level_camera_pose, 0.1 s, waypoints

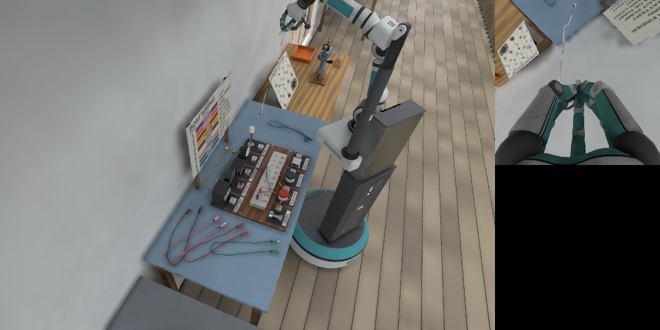R 218 715 1548, -41 88 25, -83 -47 28, 0, tips 0 -8 144, 7 -2 144, 5 6 144, -3 8 144, -8 -4 145. Base. Camera 2196, 3 76 65, 100 -4 0
R555679637459588525417453528000t500500500i500500500m500500500r500500500l500500500 B500500500

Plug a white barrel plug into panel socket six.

R564678640461588528419453535020t500519486i474508478m483478477r514476477l527510476
